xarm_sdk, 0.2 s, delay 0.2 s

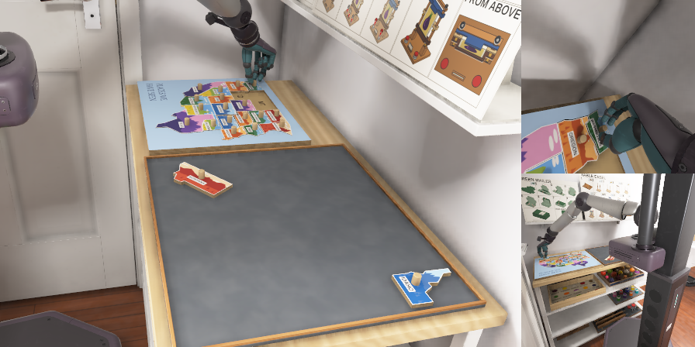R 721 384 39, 3 2 -100, 83 55 4, 18, tips 15 30 124, 24 62 125, 6 63 125, -10 41 58, -22 41 52. Base. Camera 165 -879 511, 37 79 -49, 92 -39 6
arm.set_servo_cartesian([721.0, 383.6, 38.8, 177.7, 0.0, 123.4])
arm.set_gripper_position(161)
arm.move_thumb(14.7, 29.6, 124.3)
arm.move_index(23.6, 62.4, 125.3)
arm.move_middle(6.4, 63.2, 124.6)
arm.move_ring(-9.8, 40.9, 58.1)
arm.move_little(-22.1, 40.8, 52.4)
base.move(0.0, 0.0, 0.0)

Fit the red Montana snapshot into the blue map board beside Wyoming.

arm.set_servo_cartesian([702.0, 354.7, 53.5, 177.9, 0.1, 122.9])
arm.set_gripper_position(180)
arm.move_thumb(14.9, 28.9, 124.4)
arm.move_index(23.6, 64.9, 125.3)
arm.move_middle(6.4, 64.4, 125.7)
arm.move_ring(-9.8, 40.4, 64.8)
arm.move_little(-21.1, 40.1, 57.3)
base.move(-0.1, -0.1, 0.0)
